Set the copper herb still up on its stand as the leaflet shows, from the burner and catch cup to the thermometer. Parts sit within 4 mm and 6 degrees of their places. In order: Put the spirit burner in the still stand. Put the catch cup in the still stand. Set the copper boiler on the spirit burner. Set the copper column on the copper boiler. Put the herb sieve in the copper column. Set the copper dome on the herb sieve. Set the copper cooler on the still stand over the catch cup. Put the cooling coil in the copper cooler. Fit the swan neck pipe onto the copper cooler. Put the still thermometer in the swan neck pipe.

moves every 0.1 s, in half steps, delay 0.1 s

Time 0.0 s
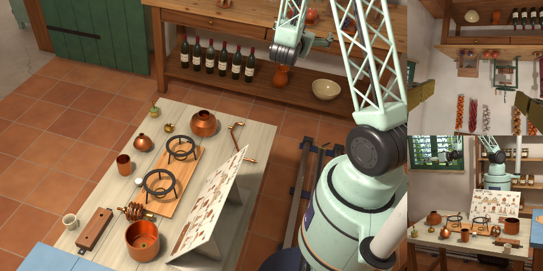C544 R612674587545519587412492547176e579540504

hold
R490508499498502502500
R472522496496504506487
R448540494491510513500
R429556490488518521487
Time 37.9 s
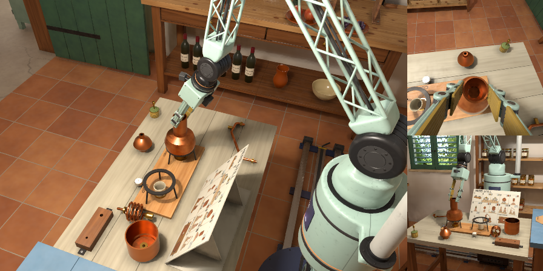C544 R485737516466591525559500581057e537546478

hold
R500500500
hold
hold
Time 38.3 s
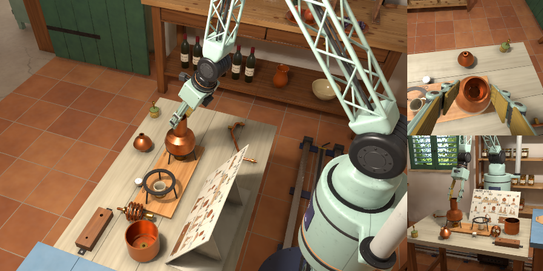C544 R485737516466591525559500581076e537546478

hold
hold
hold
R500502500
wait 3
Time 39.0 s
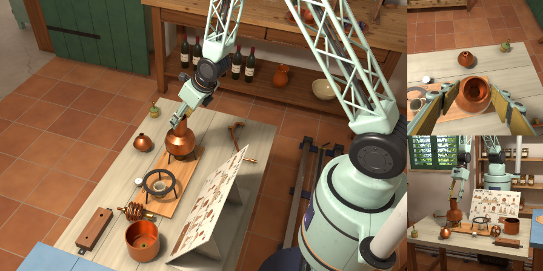C544 R485737516466591525559500581076e537546478

R506482495
R513464489
R517454487
R515460491
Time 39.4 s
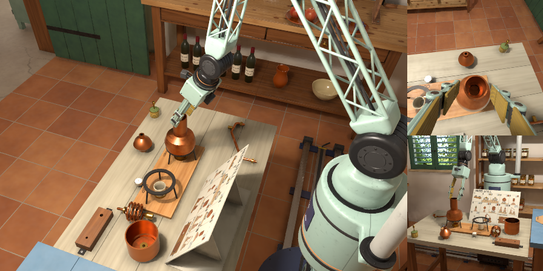C544 R487732514465590525559500581076e540543476

R510464499
R503466510500502500490
R482482545500504500500
R463502579500506500500
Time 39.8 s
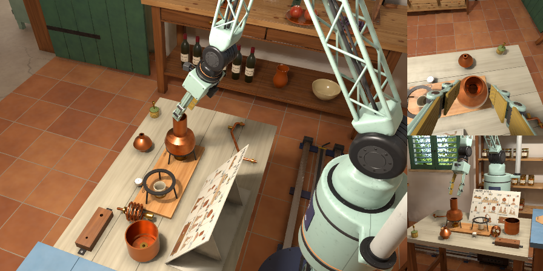C544 R488725515465590526559500580069e547537472

R453512598500508500500
R451514600500508500493
R449512598502508502500
R449516598504506502500
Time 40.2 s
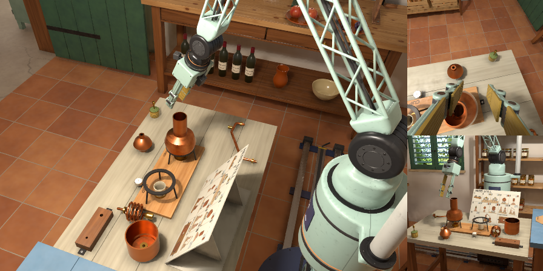C544 R478727536468591526564500577059e545542480

R449516598504506502500
R451518600504506504492
R451522598504506504500
R454526596504504504500
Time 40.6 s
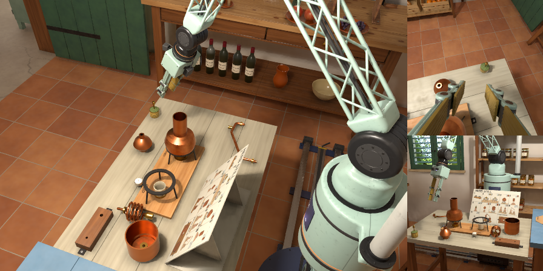C544 R467731556469591528567500574051e540552490

R454534596504504504500
R456546593504504504491
R459562581504504504500
R466576565506504504500
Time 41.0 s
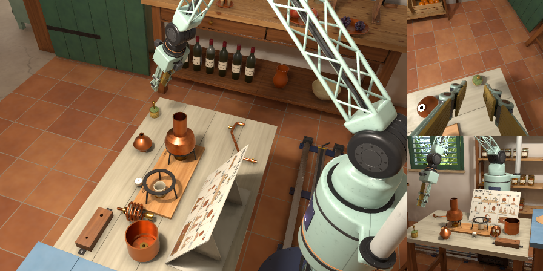C544 R457739575470591528569500572042e534565502

R474592544
R482598523
R491584511
R493564509
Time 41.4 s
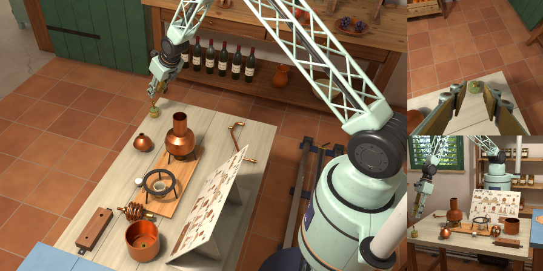C544 R452758584470591530570500571042e526582511

R496542506
R496526504
R498512502502500502500
hold
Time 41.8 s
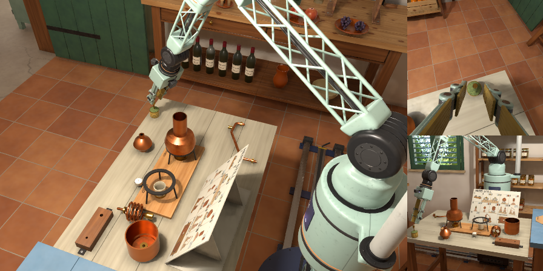C544 R451766585469590531570500571042e523590515

hold
hold
R498508504
R494518505
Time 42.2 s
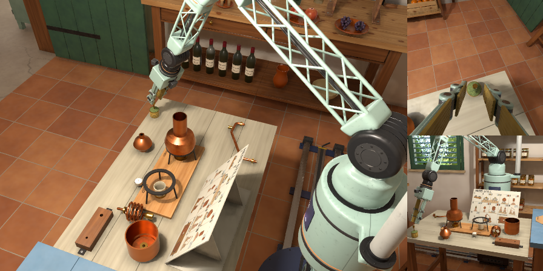C544 R451767585468589531570500571042e523591515

R489528509
R489528509
R491526509
R493520507
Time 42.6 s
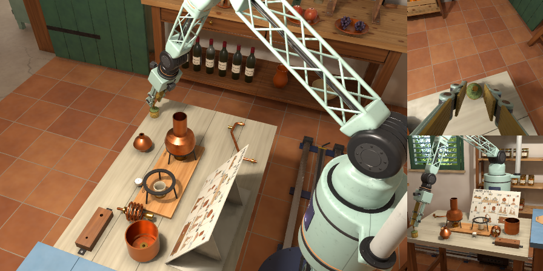C544 R449772587468590531570500571042e521596516

hold
hold
R500498500500500500460
R500500500500500500460
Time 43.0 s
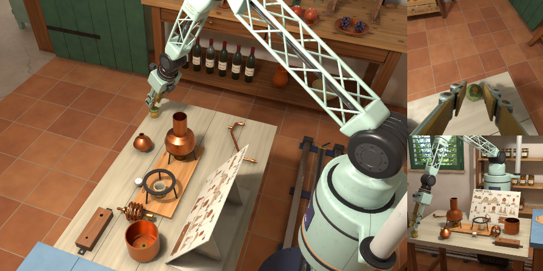C544 R448774588468590531570500571042e520598517

R500502500500500500460
R500500500500500500460
R500500500
hold
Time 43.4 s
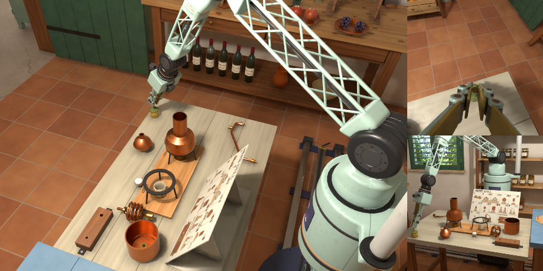C544 R448774588468590531570500571013e520598517

hold
hold
R500490500
R500478498
R505458488
